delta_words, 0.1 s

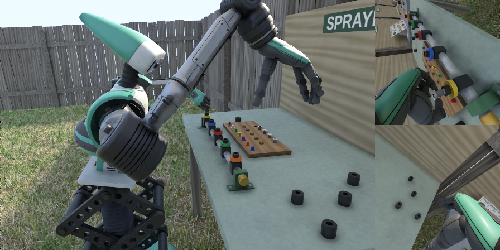R 204 129 553, 1 100 0, 99 -1 11, 96, tips 15 -12 123, 21 106 124, 4 106 125, -13 107 122, -28 104 102. L 100 367 1391, 68 67 28, -24 -16 96, 6, tips 18 -31 106, 18 -60 107, 6 -44 66, -10 -41 59, -21 -41 54. Base. Camera 485, -1 31 95, 100 5 0

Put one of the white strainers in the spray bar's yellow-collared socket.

R right 0t500500500i500500500 L down 8 close 2t500500499i500503499m500500500r500500500l500500500 B500500500
